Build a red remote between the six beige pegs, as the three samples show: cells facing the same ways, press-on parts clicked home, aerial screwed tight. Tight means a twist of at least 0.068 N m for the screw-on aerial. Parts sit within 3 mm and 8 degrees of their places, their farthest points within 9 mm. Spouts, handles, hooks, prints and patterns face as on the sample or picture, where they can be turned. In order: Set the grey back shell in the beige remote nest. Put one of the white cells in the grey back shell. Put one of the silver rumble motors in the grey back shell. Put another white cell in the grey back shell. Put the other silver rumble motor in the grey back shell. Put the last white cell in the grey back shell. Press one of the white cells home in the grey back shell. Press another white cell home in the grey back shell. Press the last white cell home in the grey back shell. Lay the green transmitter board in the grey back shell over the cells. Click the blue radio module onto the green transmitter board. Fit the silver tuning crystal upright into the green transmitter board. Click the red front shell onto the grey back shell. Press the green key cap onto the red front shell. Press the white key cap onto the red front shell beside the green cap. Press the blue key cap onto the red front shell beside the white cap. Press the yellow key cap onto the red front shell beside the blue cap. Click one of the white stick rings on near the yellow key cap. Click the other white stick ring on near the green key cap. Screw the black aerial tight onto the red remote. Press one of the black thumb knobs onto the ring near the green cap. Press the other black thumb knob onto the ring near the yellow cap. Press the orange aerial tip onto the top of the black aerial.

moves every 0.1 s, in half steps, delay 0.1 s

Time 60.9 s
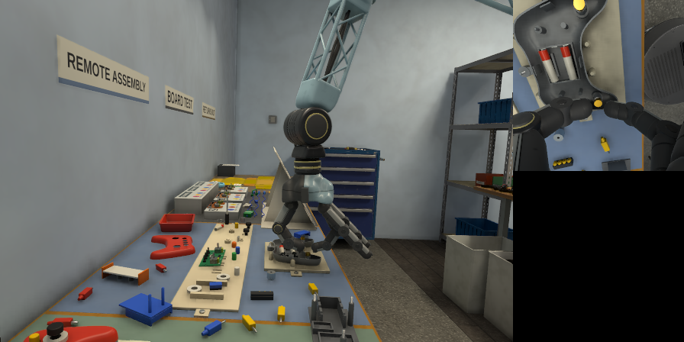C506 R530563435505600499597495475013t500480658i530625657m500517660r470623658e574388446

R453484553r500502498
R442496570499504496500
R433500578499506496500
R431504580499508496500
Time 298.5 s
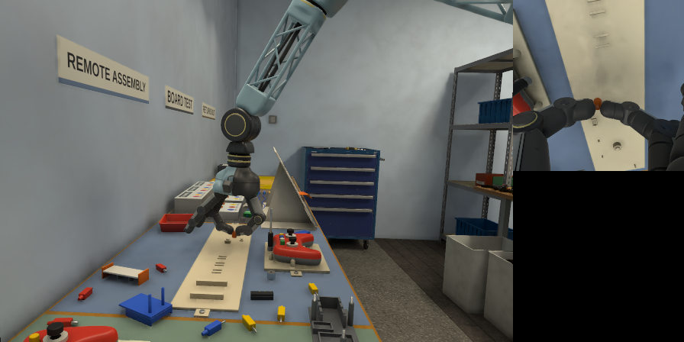C506 R487559461494600501404494526005t500484658i530611668m500512660r470611668e558399435

R522396490501494498500i500492505r500495503
R549408475499484496500i500492505r500498501
R570428462498478493500i500492505r500496502
R581452457498476493500
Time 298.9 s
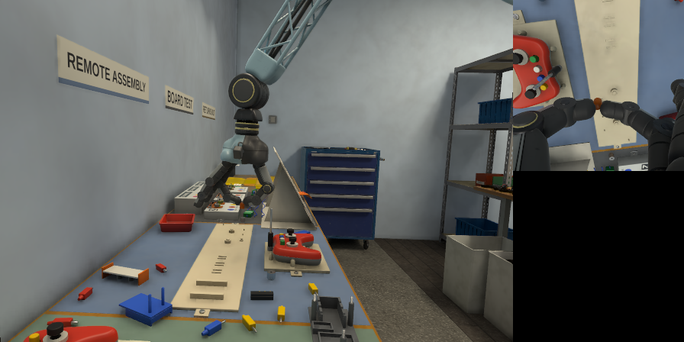C506 R496541456496600501402496517005t500484658i530601674m500512660r470606671e568383431

R579468459498480493500
R564488467498486493500r500496502
R542502477499492496500
R520506487r500496502
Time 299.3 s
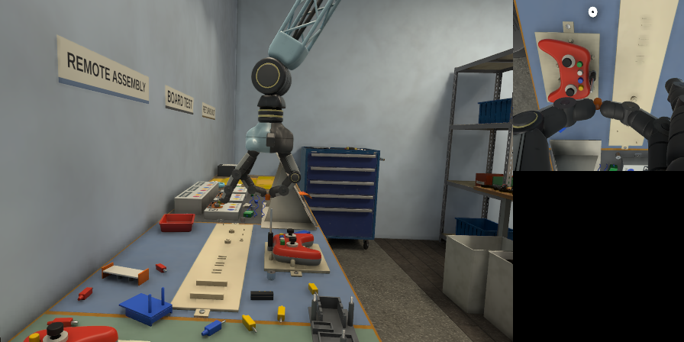C506 R509537450499600500400499507005t500484658i530598675m500512660r470601674e575375429

hold
Rr500497501
hold
R500502500t500506497i500501499m500491496
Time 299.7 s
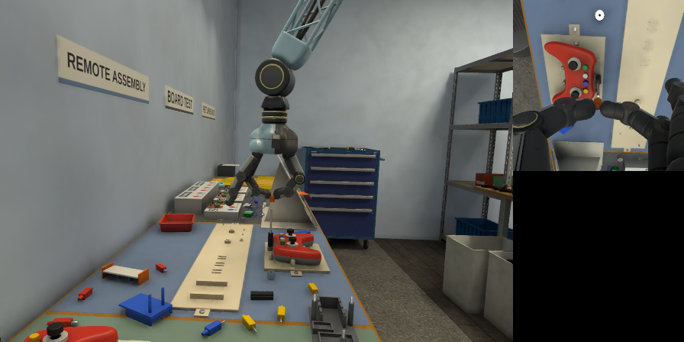C506 R510537449499600500400499506005t500484658i530598675m500512660r470597675e575374428

R499510498t500509494m500485492r500501499
R499518496t500511493m500482490r500500499
R499518496t500512493i500498500m500481489r500499500
R501512498i500497501r500498501
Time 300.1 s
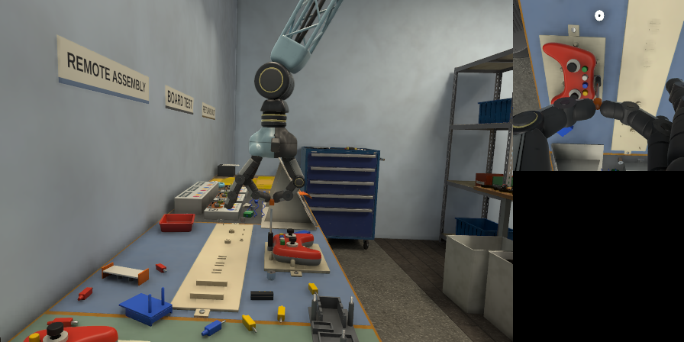C506 R510540448500600500400500506004t500484658i530599675m500512660r470597675e574376428

R500508500i500497501
R500508500t500513492i500498501
R500508500
R500506500
